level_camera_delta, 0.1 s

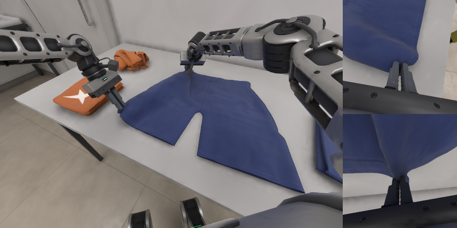R 95 340 645, -4 78 62, -100 -3 -2, 5. L -192 334 345, 38 91 -18, -45 1 -90, 7. Base. Head -12 48. Camera 1188, 0 74 67, 100 0 0

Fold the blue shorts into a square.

R510481499501501502495 L508475498499500501501 B500500500
